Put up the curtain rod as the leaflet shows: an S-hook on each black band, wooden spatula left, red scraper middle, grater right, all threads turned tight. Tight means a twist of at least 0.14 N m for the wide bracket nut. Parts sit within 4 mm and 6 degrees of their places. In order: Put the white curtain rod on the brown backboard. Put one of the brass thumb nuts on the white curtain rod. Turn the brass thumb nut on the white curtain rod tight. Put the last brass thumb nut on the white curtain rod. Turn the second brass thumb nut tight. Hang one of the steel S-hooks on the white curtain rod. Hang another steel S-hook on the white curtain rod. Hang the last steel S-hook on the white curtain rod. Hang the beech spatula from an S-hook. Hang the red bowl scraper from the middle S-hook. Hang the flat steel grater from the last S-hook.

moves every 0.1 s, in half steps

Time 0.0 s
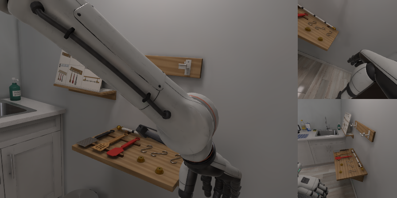C512 R536590353499600500568501574136t521485675i530648677m506649678r482650673l460647646e433470303

hold
R500494500
R500480500e500482500
R500462500e500464500
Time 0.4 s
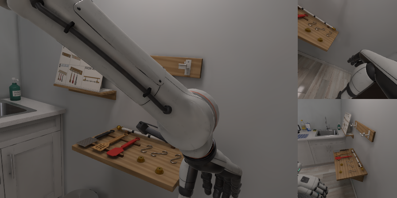C512 R536587353499600500568501574136t521485675i530648677m506649678r482650673l460647646e433469303

R501450498e498456499
R498450499e494458498
R498454499e496460499
R498460499e500460500
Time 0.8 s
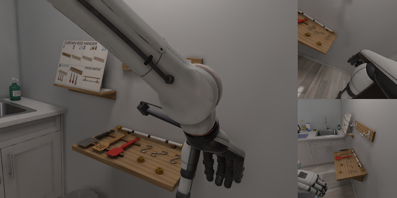C512 R536576353499600500568501574136t521485675i530648677m506649678r482650673l460647646e432459303

R501468498e506460502
R501484498e509470503
R500496500
hold
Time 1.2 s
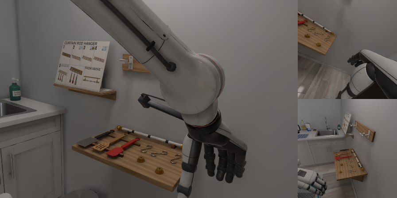C512 R536573353499600500568501574136t521485675i530648677m506649678r482650673l460647646e433453303

hold
hold
hold
B505504500
B515512500
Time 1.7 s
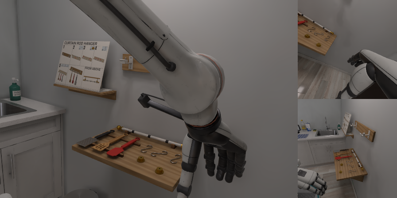C512 R536573353499600500568501574136t521484675i530648677m506649678r482650673l460647646e433453304

B527522500
B537529500
B543534499
B544535499
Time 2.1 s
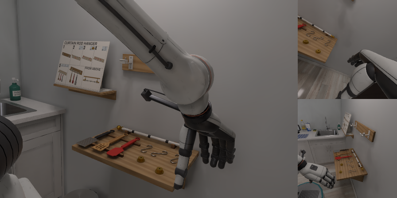C512 R538573372499600500568500574136t521484675i530648677m506649678r482650673l460647646e434453323

B542534499
B536529500
B528523500
B516513500
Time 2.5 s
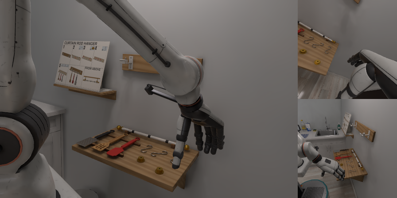C512 R539573393499600499568501573136t521484675i530648677m506649678r482650673l460647646e436453343

hold
hold
hold
hold
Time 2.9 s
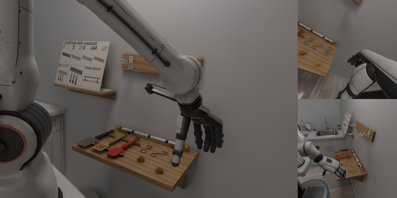C512 R539573394499600500568501573136t521484675i530648677m506649678r482650673l460647646e436453345

hold
hold
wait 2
Ri501500500r500491501l500499501
Ri502500500m502500500r500454496l502475509
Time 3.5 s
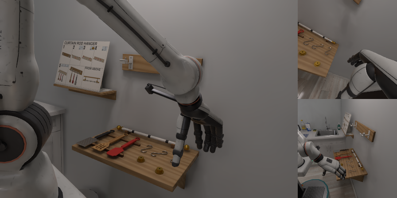C512 R539573394499600500568501573136t521485675i530648677m506649678r482647673l460647646e436453345

Ri503500500m503500500r502415462l507431500
Rr503427433l510414462
Rr503465432l506445435
Rr501494464l502484446
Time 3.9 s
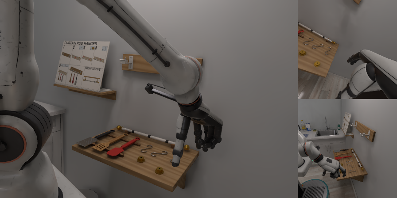C512 R539573394499600500568501573136t521484675i533648677m509649678r485557607l470554610e436453345

Rr501499489l501500479
Rr500500497l501500497
R495500502t500505501i501492501m500495500r500500498l501500496
R487500506500498500500t500510501i501487501m500489500r500500498
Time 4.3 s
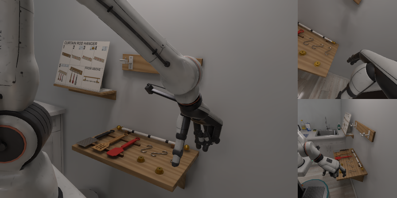C512 R539573394499600500568501573136t521486676i533645678m509648678r486557595l470555588e435453345

R478502520498496499500t500512501i500487500m500488500
R472502539497494497500t500513500i500489500m500488500l500500499
R469504553496492494500t500512500i500488500m500488500
R469506559496494492500t500512500i500488500m500488500
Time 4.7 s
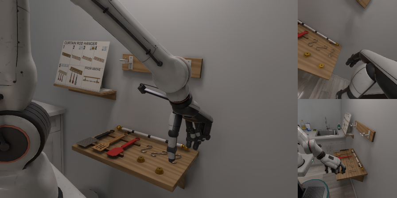C512 R533574401502600497565501576105t522503677i534627678m508631678r486557594l470555585e433453344

R471506560497494490500t500513500i500488500m501488500
R473504559499494489500t500512500i500488500m501488500
R473504559501494490500t500511500i500488500m500488500
R473504559503494491500t500510500i500488500m500488500
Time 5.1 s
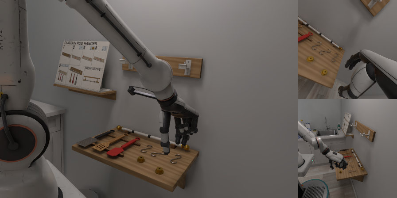C512 R528576414509599495561498579073t522518677i534611678m509615678r486557594l470555585e432453344

R473504559503494492500t500510500i500488500m500488500
R473504559504494493500t500509500i500495500m500488500
R475504561505494491500t500509500i500495500m500495500
R475506559507496492500t500498500i500499500
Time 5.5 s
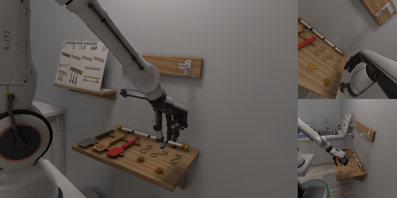C512 R523577427516599497557493582049t522530677i534601678m509601678r486557594l470555585e434453345

R475504559507496492500t500505499i500494499m500496499r500500499l500500499
R475504561507496492500t500501500i500499500m500498500r500501500l501500500
R475502561507496492500t500504500m500498500
R474502563508496494500t500505500i500498500m500497500r500500499l501500500
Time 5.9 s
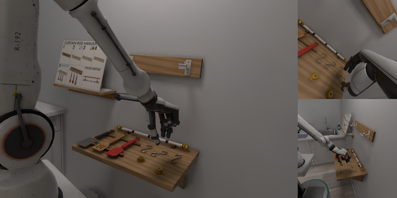C512 R519580440522598502554486583045t522532676i534598678m509599678r486557594l470555585e438454349

R475502561508496494500t501517496i499492498m500491497r500500496l500500497
R477504560509494492500t500501500i500499500m500499500r500500501l500501500
R477506560511494493500i500504501m500504501r500500502l500500501
R477508560512496496500t499492502
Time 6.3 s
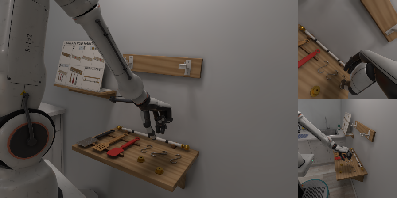C512 R515581451526596507551480584033t522540675i533594677m509595677r486557593l470556584e441454355

R479508561512496496500
R482510559512496496500
R482512557514496496500
R483512555514496496500
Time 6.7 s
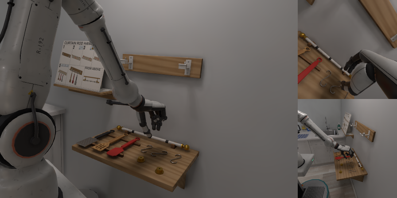C512 R510584466529594517547470583042t521535677i533598678m509598678r486557594l470555585e445456364

R485512556515496499500
R487514555515496499500
R487516555515496499500
R489518551516496501500
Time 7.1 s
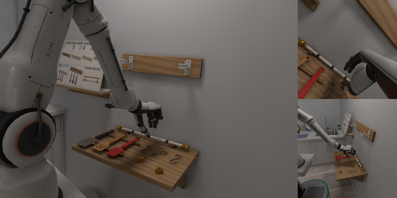C512 R507587480530592527545462581042t521535677i533598678m509598678r486557594l470555585e448460374

R493520552518496502500
R494522553518496502500
R497526552516496503500
R502530549516496503500
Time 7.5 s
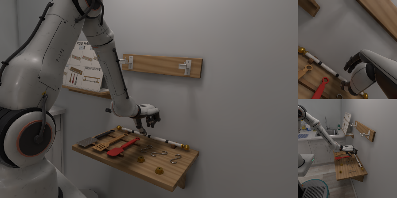C512 R505592492527588538543453577042t521535677i533598678m509598678r486557594l470555585e453466385

R505530542514496503500
R507524528509498503500
R508514513
R506506502
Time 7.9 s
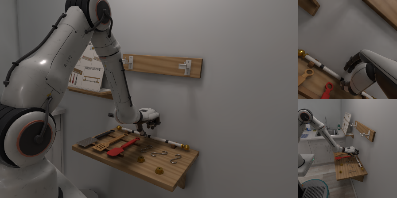C512 R506598500524586544543450575042t521535677i533598678m509598678r486557594l470555585e457471393

hold
hold
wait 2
R501496496
hold
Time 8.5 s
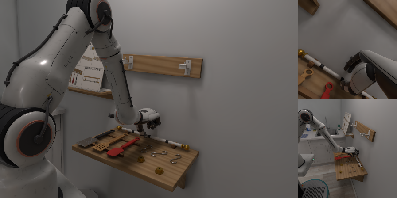C512 R506598500524586545543449575042t521535677i533598678m509598678r486557594l470555585e457472393

hold
R499496496
hold
R501498498t500503500i500497500m500498500
R504510501501502498500t500505500i500494500m500495500
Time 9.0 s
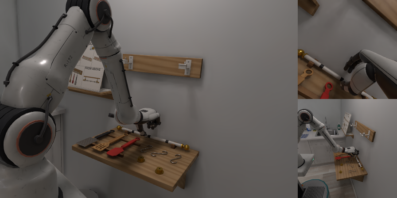C512 R506598500524586545543449575041t521535677i533597678m509598678r486557594l470555585e457472393

R507524504501502496500t500505500
R508528507t500504500i500494500m500495500
R508524509t500504500i500494500m500495500
R506518506t500504500i500494500m500495500
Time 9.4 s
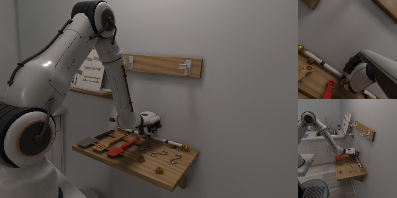C512 R508603502526586545543448574027t521541677i533589678m509591678r486557594l470555585e459476398

R503514503t500504500i500494500m500495500
R502508501t500504500i500494500m500495500
R502504501t500504500i500494500m500495500
R502504501t500504500i500498499m500495500
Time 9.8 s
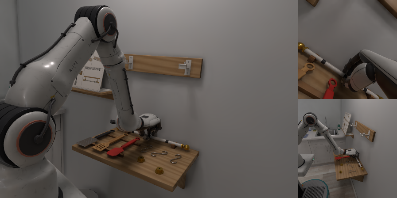C512 R508606503526585545543448574015t522547677i534583679m509585678r486557594l470555585e460478400

R502504501t500504500m500495500
R501504498t499500500m500499500
Rt500506498i499494499m500498498r500500499l500500499
Rt501512496i499491498m499494497r500500496l501500496
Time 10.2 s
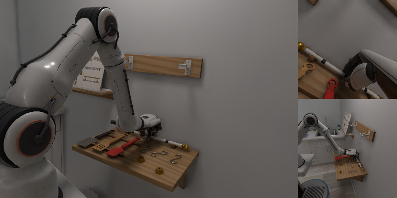C512 R509606503526585545543448574013t522548677i534582678m509583678r486557594l470555585e460478400

Rt502518494i498488497m499491496
Rr500500496l501501496
Ri498489496r500500496l501501496
Rr500500496
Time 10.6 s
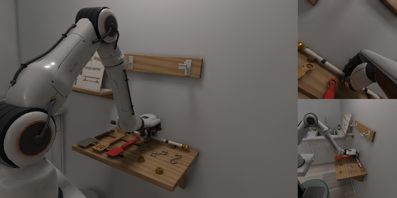C512 R509606503526585545543448574010t522550676i534581679m509582678r486557589l470556580e460479400

Rr500501496l500501497
R499500497498500499500r499501496l500501497
hold
Rr499501496l500501497
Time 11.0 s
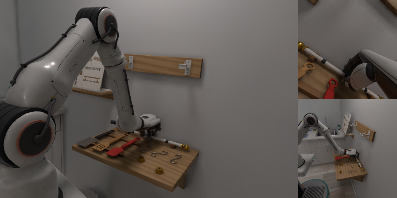C512 R509606503526586544543448574010t522550676i534581678m509582677r486557583l470558575e460478400

R499498496
R496482492502500501500
R494460487r500502499l500501499
R489428477500498506500
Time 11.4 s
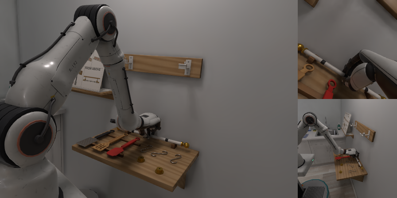C512 R508603502526585545543448574010t522549676i534581678m509581677r486559580l469559573e459476398

R486402468499496510500
R483394463498496512500m500493497r500502499
R480394459496496511500
R478396461495494509500
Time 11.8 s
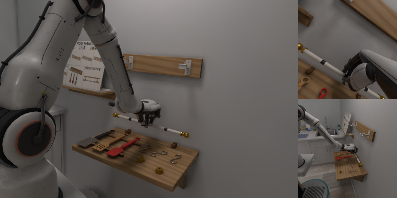C512 R504583495518588544545452576010t522549676i534581678m509582677r486561579l469559572e452463380

R478396461496496507500
R480396461496498505500
R480394461496498501500
R481394464
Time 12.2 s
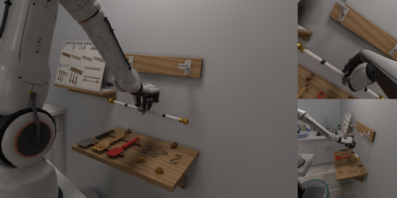C512 R499561487515589542545456578010t522549676i534581678m509582678r486561579l469559572e442455359

R479392468497500497500
R481392470495500496500
R481390475
R484390478499500497500
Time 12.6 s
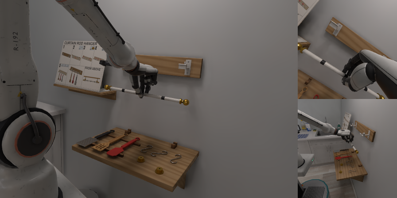C512 R496539481517590540544456579010t522549676i534581678m509582678r486561579l469559572e432453342

R488388481499500497500
R491386489497500497500
R493386496
R501388504496500499500
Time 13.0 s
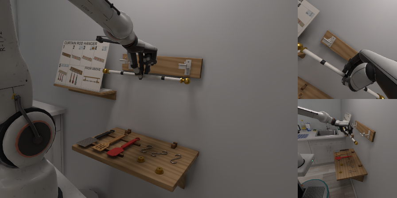C512 R494516479518590539543457579010t522549676i534581678m509582678r486561579l469559572e428454332

R509392516496502499500
R523406538494504500500
R535424559493506502500
R535456559493506502500
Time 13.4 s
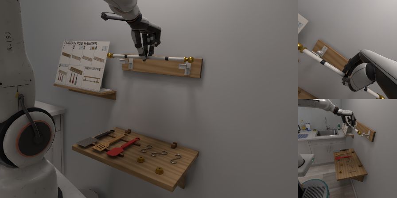C512 R498496486519592534545461580010t522549676i534581678m509582678r486561579l469559572e432453341

R529484546
R516496522501502498500
R507496504
hold
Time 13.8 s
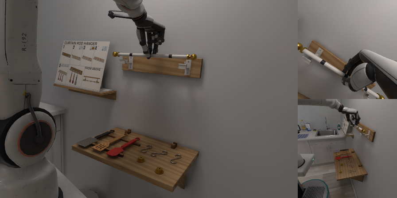C512 R502495493519593531547463580010t522549676i534581678m509582678r486561579l469559572e436454349

hold
R505506504502502501500
R511512512501504503500
R509520510
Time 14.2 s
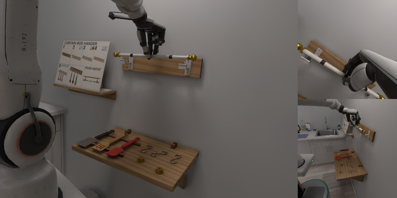C512 R503496495519593532548463579010t522549676i534581678m509582678r486561579l469559572e436454350

R503522503
R501522498
R499518496
R499516496
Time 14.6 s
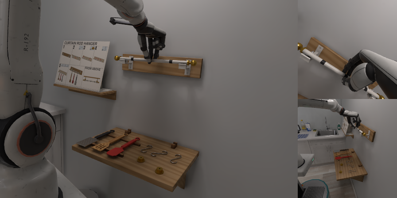C512 R503501495519593532549463579010t522549676i534581678m509582678r486561579l469559572e437454351

R501512498
R501508498
R501506496
hold
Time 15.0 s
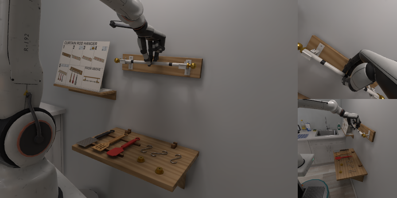C512 R503504495519593532549463579010t522549676i534581678m509582678r486561579l469559572e437454351

hold
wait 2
R501498498t502513496i498492497m499494497
Rt501504499i499497499m500498499
Rt500499500i500501500m500501500
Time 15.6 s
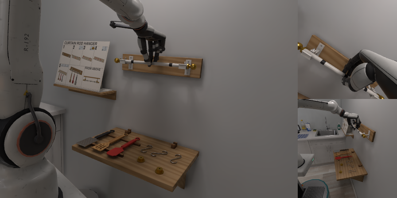C512 R504504496519593532549463579011t521548676i534581678m509582678r486561579l469559572e437454351

Rt500499500i500502500m500502500
Rt500499500i500502500m500502500
Rt500499500i500502500m500502500
Rt500495500i500507500m500506500r500499502l500499502
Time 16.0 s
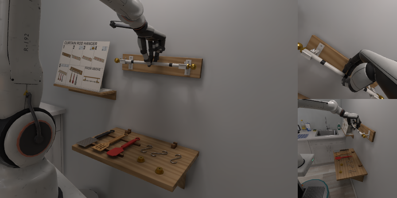C512 R504504496519593532549463579016t521546676i534583678m509584678r486561579l469559572e437454351

Rt500492500i500510500m500509500l500500504
Rt500494500r500497508l501497507
Rt500498500r500498505l501499504
R499496496r500496506l501498506
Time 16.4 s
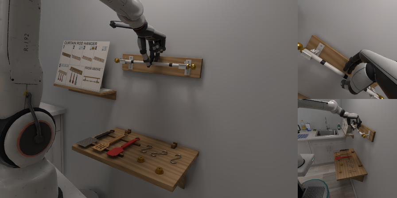C512 R504504496519593532549463579032t521539676i534593678m509593678r486558586l469557579e437454351

R495484490r500498505l501498504
R493468485l501498504
R487462476r500500503l501500502
R481466468r500501502l500500502
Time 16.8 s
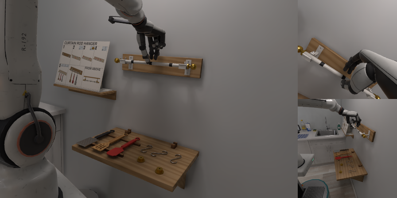C512 R503500494519593532549463579032t521540676i534593678m509593678r486556591l470555583e435453348

R474474453r500501502
R468480440
R464482433
R463484434499500502500
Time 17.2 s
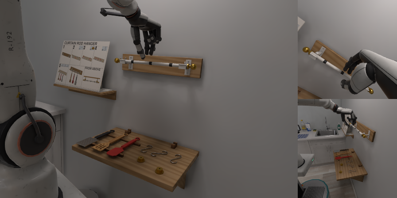C512 R495494481520592533549462579032t521540676i534593678m509593678r486557593l469555585e430454336

R476490460
R492498487
hold
R502500501
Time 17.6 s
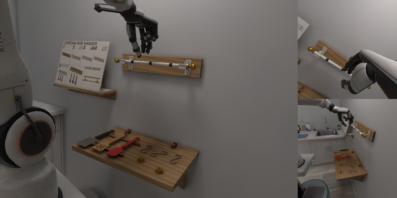C512 R492493476519593532549462579032t521540676i534593678m509593678r486557593l469555585e428455331

hold
hold
Rt500498501i500503501m500499500
Rt500487502i498516503m499490495
